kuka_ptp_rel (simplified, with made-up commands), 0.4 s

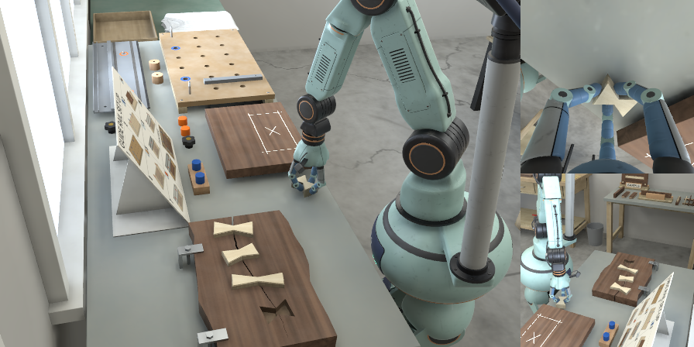R joints 29 16 142 14 15 8, 241 -145 26, -1 0 -100, 64 -77 0, 22, tips 0 -18 146, 16 10 146, -17 10 146. Torso joints 269. Base. Camera 297 1058 916, 5 -81 -58, -100 -9 3

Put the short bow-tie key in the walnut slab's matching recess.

PTP_REL {A1 0.03, A2 -0.38, A3 0.04, A4 -0.28, A5 0.32, A6 0.26}
GRIP(6.7)
SET_thumb({thumb_x 0.0, thumb_y -0.6, thumb_z 1.0})
SET_middle({middle_x -0.9, middle_y 0.6, middle_z 1.2})
